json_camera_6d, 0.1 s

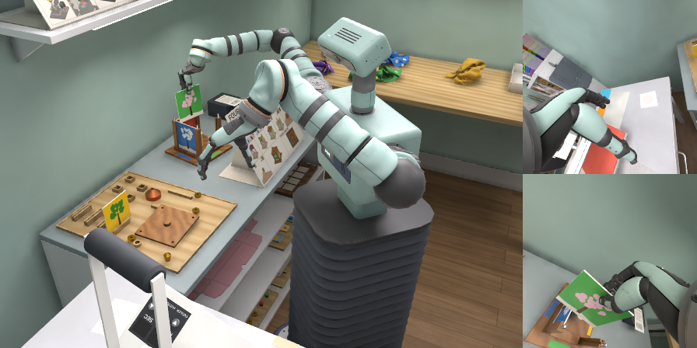R -276 -308 1805, 0 83 55, -67 -41 62, 0, tips 12 32 104, 20 43 106, 5 43 105. L -68 -12 966, 0 83 55, 95 -18 27, 81, tips 13 10 103, 18 -89 104, 3 -90 105. Base. Camera 1036, 0 -83 -55
{"right": {"position": [-0.276, -0.308, 1.805], "rotation": [-0.741, 0.370, -0.560, -0.671, -0.409, 0.618], "gripper": 0.000, "thumb": [0.012, 0.032, 0.104], "index": [0.020, 0.043, 0.106], "middle": [0.005, 0.043, 0.105]}, "left": {"position": [-0.068, -0.012, 0.966], "rotation": [-0.326, -0.522, 0.788, 0.945, -0.176, 0.274], "gripper": 0.081, "thumb": [0.013, 0.010, 0.103], "index": [0.018, -0.089, 0.104], "middle": [0.003, -0.090, 0.105]}, "base": [0.000, 0.000, 0.000]}

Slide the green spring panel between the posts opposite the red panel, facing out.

{"right": {"position": [-0.265, -0.311, 1.810], "rotation": [-0.711, 0.389, -0.586, -0.703, -0.391, 0.594], "gripper": 0.000, "thumb": [0.014, 0.044, 0.100], "index": [0.018, 0.037, 0.103], "middle": [0.005, 0.038, 0.102]}, "left": {"position": [-0.070, -0.010, 0.966], "rotation": [-0.326, -0.523, 0.787, 0.945, -0.177, 0.274], "gripper": 0.081, "thumb": [0.013, 0.010, 0.103], "index": [0.018, -0.089, 0.104], "middle": [0.003, -0.090, 0.105]}, "base": [0.000, 0.000, -0.001]}
